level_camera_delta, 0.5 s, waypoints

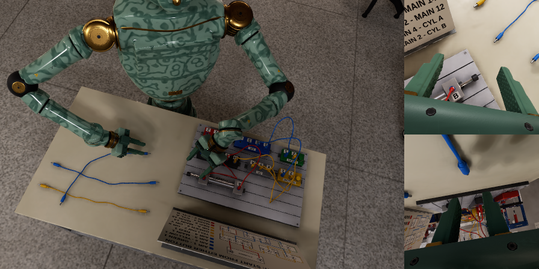R -150 1204 483, 82 57 -1, 3 -2 100, 29. L 71 1052 359, -47 82 -33, -57 0 82, 71. Base. Camera 2083, 8 90 42, 100 -9 0

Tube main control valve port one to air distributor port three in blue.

R500543498498499499500 L500500500 B500500500
